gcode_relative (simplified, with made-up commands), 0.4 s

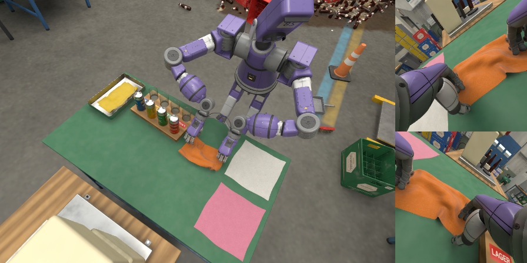R 503 -95 15, 2 0 -100, 99 -10 2, 48, tips 15 13 124, 21 75 126, 4 77 126, -13 73 122. L 507 78 15, 2 0 -100, -100 -4 -2, 37, tips 15 -13 124, 21 -64 126, 4 -65 126, -13 -66 122. Base. Camera 1026 171 1035, -48 -23 -85, -53 85 6

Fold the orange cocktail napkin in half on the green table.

T1 G91 G1 X0.0 Y-0.3 Z-0.4 A0.0 B-0.2 C0.1 S38.3
T1 M100 (index) 0.0 -6.7 -1.1
T1 M100 (middle) -0.3 -3.4 -1.1
T1 M100 (ring) 0.4 -3.1 -0.7
T2 G91 G1 X0.0 Y0.0 Z0.0 A0.0 B0.0 C0.0 S37.1
